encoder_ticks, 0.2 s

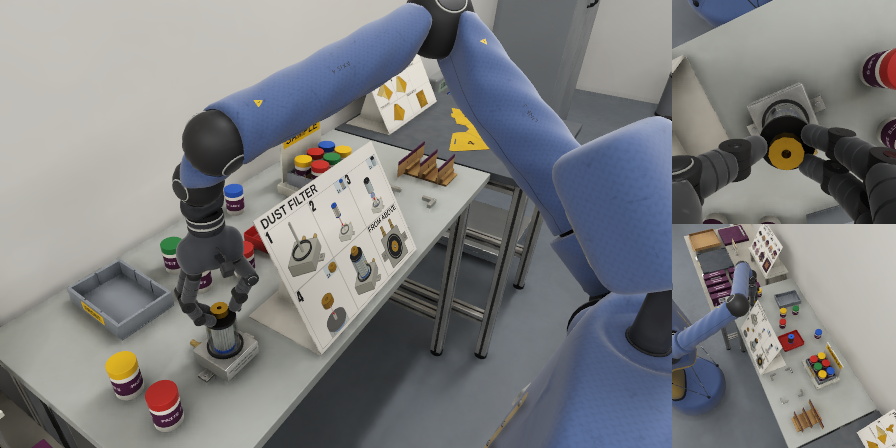R joints 128 6 -109 103 -68 34 113, 651 145 134, 0 0 -100, 29 96 0, 29, tips 0 -27 176, 15 25 177, -15 25 178. Torso joints 494. Base. Camera 46 486 774, 56 -60 -56, -73 -69 1
3510,2122,813,3215,1272,2438,3336,29,0,-27,176,15,25,177,-15,25,178,494,0,0,2048

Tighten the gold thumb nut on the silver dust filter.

3529,2118,786,3218,1309,2449,3074,32,0,-28,176,15,26,177,-15,27,178,494,0,0,2048
